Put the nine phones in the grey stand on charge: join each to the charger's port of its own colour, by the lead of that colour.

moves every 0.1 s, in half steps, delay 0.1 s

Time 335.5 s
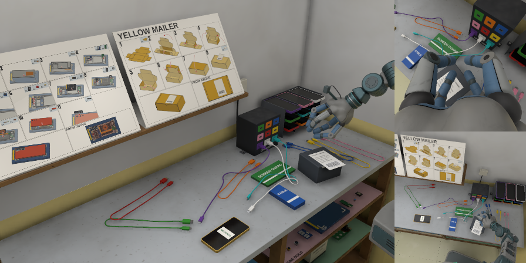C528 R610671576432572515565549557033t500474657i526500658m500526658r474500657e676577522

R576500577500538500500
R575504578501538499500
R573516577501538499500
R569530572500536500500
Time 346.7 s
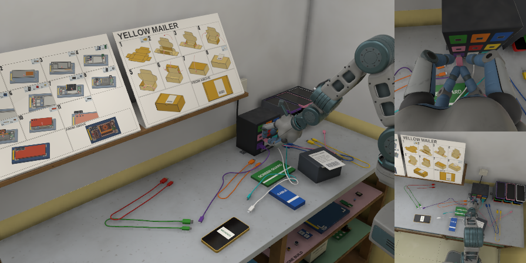C528 R572688588458569559586551500020t500470657i530500658m500509659r490500659e627583520

R491502511505504503500
R492500509
R493500507
R496500504
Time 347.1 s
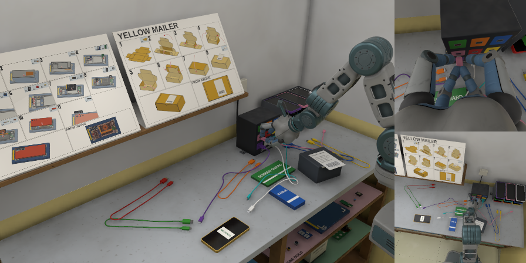C528 R570688590459566563585553499020t500470657i530500658m500509659r490500659e623584521

R498500504
hold
hold
hold
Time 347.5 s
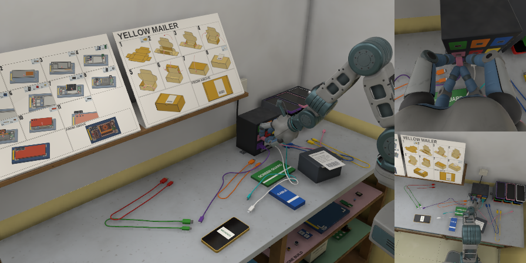C528 R570688590459566562585553499020t500470657i530500658m500509659r490500659e623584521

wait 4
R497502503
R497502505
R497500505
hold
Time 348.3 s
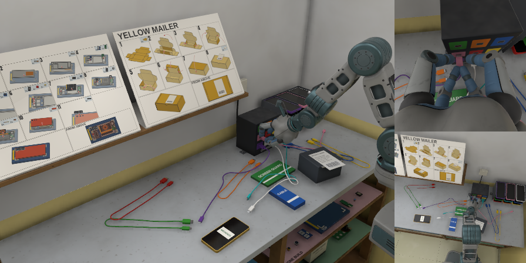C528 R569688590459567562585553499020t500470657i530500658m500509659r490500659e623585521

Rm500488494
Rr513500494
Rm500487494
Rm500488495r514500494
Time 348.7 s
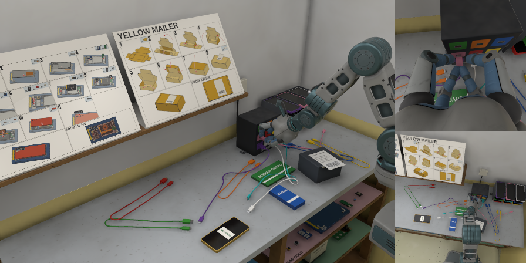C528 R569688590459567562585553499019t500470657i530500658m500508658r490500659e623585521

hold
Rr514500493
hold
R494500505
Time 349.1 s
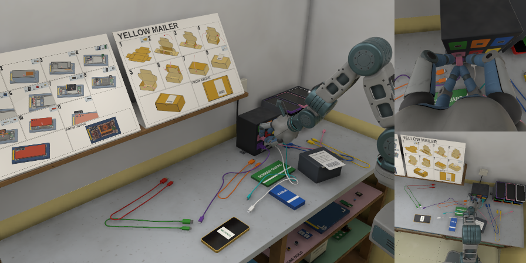C528 R569688590459567562585553499019t500470657i530500658m500508659r490500660e623585521

hold
R494498508
R494498508
hold
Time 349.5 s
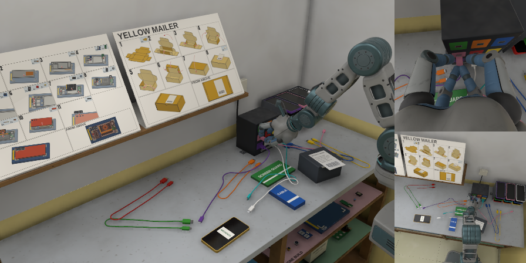C528 R569688591459567562585553499019t500470657i530500658m500508659r490500660e623585521

hold
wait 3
R492500509504500502500
R492500512505500503500
R491500514
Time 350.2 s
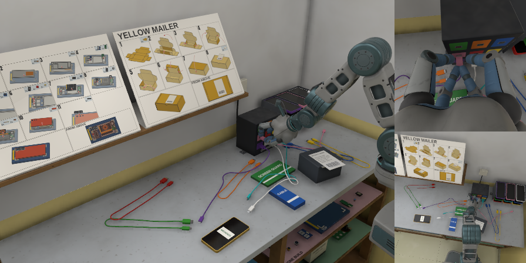C528 R569689591459567562585553499019t500470657i530500658m500508659r490500660e622585521

R489500518
R486498520
R487498519
hold
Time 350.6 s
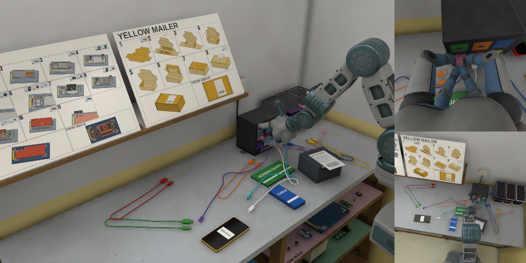C528 R568689591459566563585553500019t500470657i530500658m500508659r490500660e622586522

hold
hold
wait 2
R491500514t500505500i495500500m500521497r481500496
R495500510m500525496r478500495
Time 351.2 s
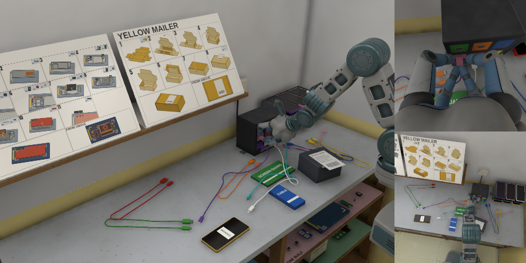C528 R568689591459566562585553500019t500470657i530500658m500508659r490500660e622586522

R498502504t500504500m500527495r476500494
R506502495m500510499r486500498
Rm500499501r499500501
R504500496m500494502r505500503
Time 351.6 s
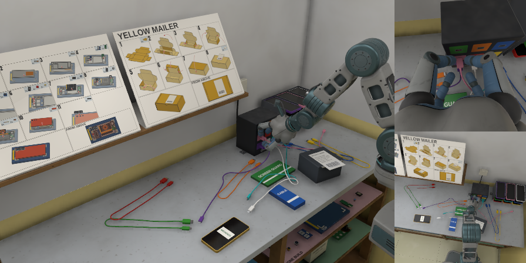C528 R568688592458565564584554500038t500475657i526500658m500532655r468500654e621586522

R504498496m500495502r506500503
R505496493
R506490492495500497500
R509486489491500492500r501500500
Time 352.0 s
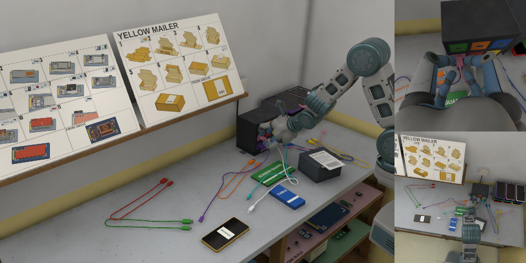C528 R569688591458565563584554500032t500475657i526500658m500526658r473500658e622585521

R517480480489500491500
R521482473491500492500e535482479
R515490481
hold
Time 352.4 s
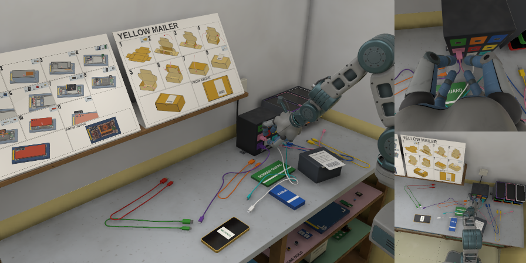C528 R572684586462572559587549497032t500475657i526500658m500526658r474500658e628581517

hold
hold
R509472492
R520450490500502500500
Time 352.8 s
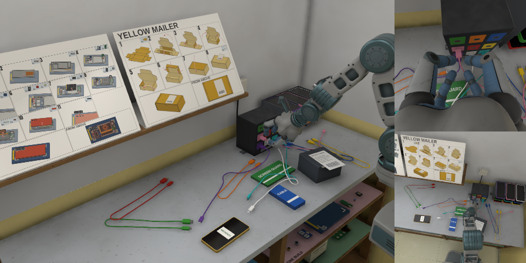C528 R573684586462572559587549496032t500475657i526500658m500526658r474500658e629581517

R545462511500512500500
R567494540499524499500
R579512559499532499500
R583514563500534500500
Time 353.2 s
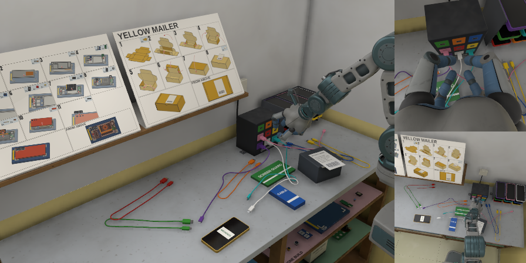C528 R584679590470572562586548486032t500475657i526500658m500526658r474500658e636578513

R582512566501534501500
R584514567500534500500
R582514566500534500500
R584514565500534500500
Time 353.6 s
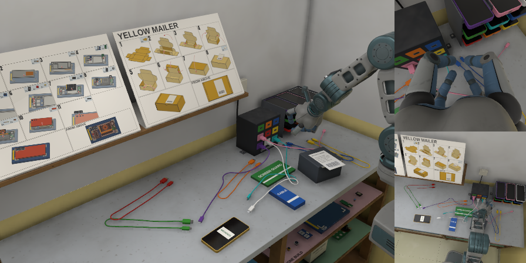C528 R602682605486572568580549465032t500475657i526500658m500526658r474500658e636580520

R584514565500534500500
R582514566500534500500
R580520563500534500500
R578528561500532500500
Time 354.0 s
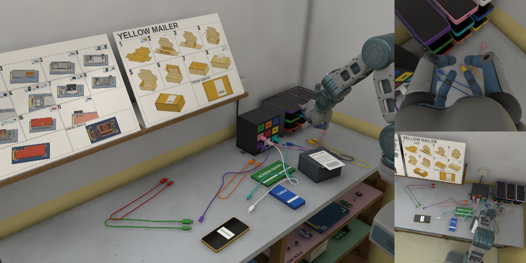C528 R620685619503572569568549446032t500475657i526500658m500526658r474500658e636583529

R569546557500528500500
R559560549501524499500
R543556534501518499500
R529542520501512499500
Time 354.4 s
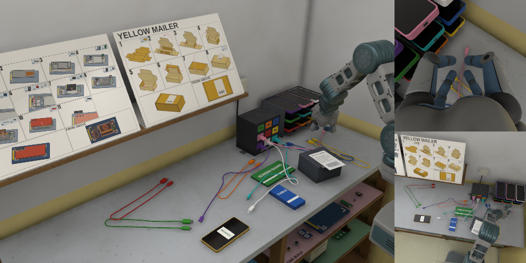C528 R635695630517573567556548433032t500475657i526500658m500526658r474500658e636592542

R515526511
R505514506500502500500
R503504503
hold
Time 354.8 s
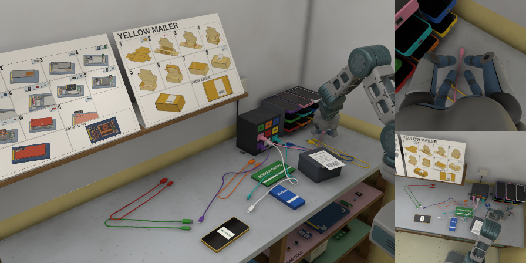C528 R638700633520572566554549431032t500475657i526500658m500526658r474500658e635597547

hold
hold
R505510517t500505500i495500500m500494500r505500500
R511520533501498501500
R510516526t500505500i495500500m500494500r505500500
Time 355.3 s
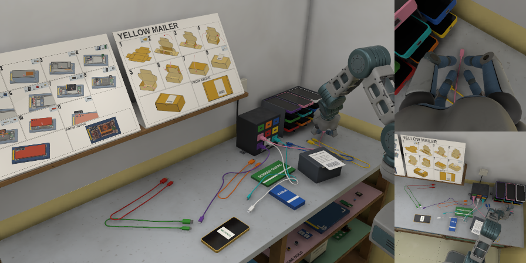C528 R639701635520572566554548431028t500477657i524500658m500523658r476500658e635598548

R505506512t500501499i498500499m500498499r501500499
R503510519501498499500t500509496i486500493m500486493r514500493
R511522533t500502500i498500500m500498500r503500500
R511526530500498500500t500509496i485500493m500485493r515500493
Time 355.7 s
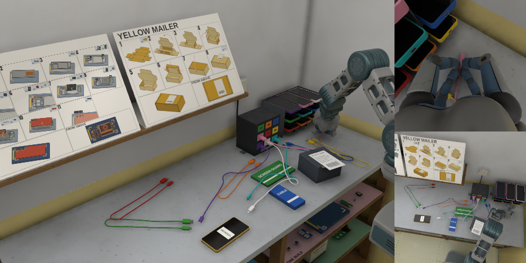C528 R640704640519572567555549432012t500483655i515500655m500515655r484500655e637601552

R508522515t500517490i474500483m500474482r526500483
R502514509t500497502i504500502m500503502r496500502
R505510512501500501500m500508504r492500505
R505508509i509500505m500509504r491500505
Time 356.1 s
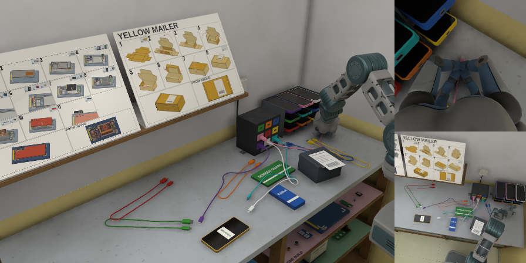C528 R642709644518572567555549432006t500487655i512500654m500512654r488500654e638606556

R503510503i505500502
R501512501i502500501m500507503r494500503
Rm500508504r493500504
Rm500509504r491500504
Rm500510505r490500505
Rm500511505r489500505
Rm500512505r488500505
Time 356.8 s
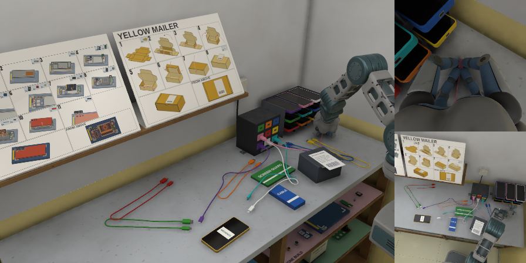C528 R642709644518571568555550433013t500482658i518500657m500513655r487500655e638607557

Rr487500505
Rt500492500i508500500m500489497r511500497
Rm500489498
hold
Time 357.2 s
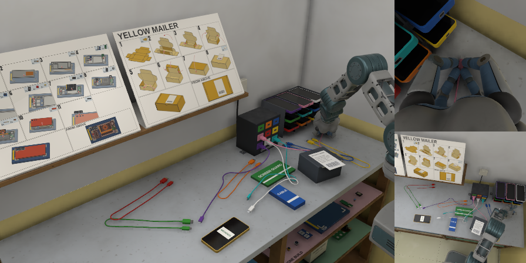C528 R642709644518572568555550433014t500478658i521500657m500511655r489500655e638607557

Rm500494499r507500498
Rm500495498r506499498
Rm501496498r505499498
Rm501496499r505499498
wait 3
Rm500486491r515500490
